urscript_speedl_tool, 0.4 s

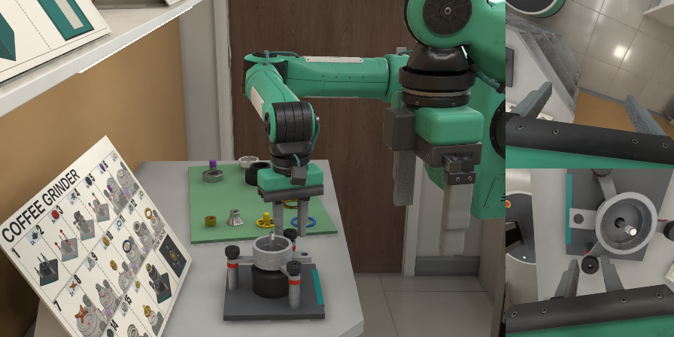R 57 481 991, 0 100 0, -96 0 -27, 33. L 171 256 556, 0 100 0, 13 0 -99, 110. Camera 1457, -1 34 94, 100 3 0

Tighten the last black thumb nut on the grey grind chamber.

speedl(in_tool([-0.001, 0.001, -0.001, -0.01, 0.00, -2.23]), a=5) # right
rq_move(179) # right
speedl(in_tool([0.000, 0.000, 0.000, 0.00, 0.00, 0.00]), a=5) # left
rq_move(0) # left
